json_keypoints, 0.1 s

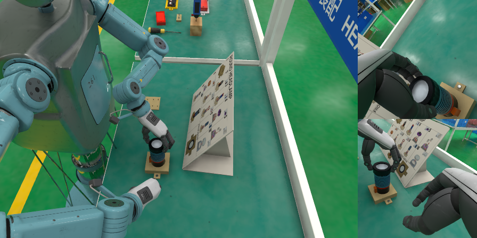R 301 -308 183, -27 40 -88, 83 56 0, 12, tips 16 28 124, 15 66 125, 6 43 74. L 323 -103 131, -1 0 -100, -92 39 1, 53, tips 16 -12 125, 24 -81 126, 6 -80 126. Base. Camera 414 -670 904, -2 67 -75, 100 4 1
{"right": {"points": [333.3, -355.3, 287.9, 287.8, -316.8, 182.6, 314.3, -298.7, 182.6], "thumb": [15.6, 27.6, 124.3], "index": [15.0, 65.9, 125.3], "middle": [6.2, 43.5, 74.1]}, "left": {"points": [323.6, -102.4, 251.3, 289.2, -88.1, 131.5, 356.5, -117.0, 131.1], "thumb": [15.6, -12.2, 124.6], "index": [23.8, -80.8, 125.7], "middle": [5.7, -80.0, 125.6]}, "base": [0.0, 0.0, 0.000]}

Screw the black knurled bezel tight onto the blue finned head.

{"right": {"points": [333.4, -355.2, 287.9, 288.1, -316.6, 182.6, 314.2, -298.8, 182.6], "thumb": [15.8, 27.6, 123.9], "index": [14.7, 65.7, 125.2], "middle": [6.6, 44.0, 74.3]}, "left": {"points": [323.7, -104.1, 251.4, 304.1, -82.6, 131.5, 341.8, -125.3, 131.2], "thumb": [15.5, -25.8, 122.6], "index": [22.8, -74.5, 124.7], "middle": [5.8, -75.1, 123.9]}}
